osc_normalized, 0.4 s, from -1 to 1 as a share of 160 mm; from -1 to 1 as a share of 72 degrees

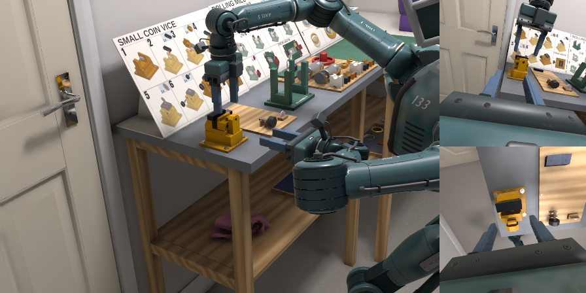R 544 -168 115, 0 0 -100, -45 -89 0, 69. L 428 -46 74, 85 -53 1, -53 -85 -1, 46. Base. Camera 404 1112 621, 11 -89 -44, -99 -10 -6

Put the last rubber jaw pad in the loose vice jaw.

[0.026, -0.159, 0.001, -0.002, 0.003, 0.368, -0.26, 0.000, 0.000, 0.000, 0.000, 0.000, 0.000, 0.17, 0.000, 0.000, 0.000]
